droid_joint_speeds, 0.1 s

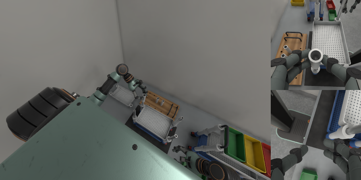R joints -34 14 135 36 -95 -7, 231 -169 216, -1 42 -91, 94 32 14, 30, tips 0 -24 145, 12 23 146, -12 23 147. L joints 4 26 114 73 -100 24, 417 171 333, 1 -70 -71, -100 1 -2, 16, tips 0 17 145, 12 -16 146, -12 -16 146. Torso joints 879. Base. Head 33 55. Camera 112 40 878, 48 31 -82, 55 -84 0

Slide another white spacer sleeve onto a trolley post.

[0.00, 0.00, 0.00, 0.00, 0.00, 0.00, 0.76, 0.000, 0.000, 0.000, 0.000, 0.000, 0.000, 0.000, 0.000, 0.000, -0.11, -0.17, -0.26, -0.23, 0.10, -0.35, 0.99, 0.000, 0.000, 0.000, 0.000, 0.000, 0.000, 0.000, 0.000, 0.000, 0.000, 0.000, 0.000, 0.00, 0.00, 0.00]
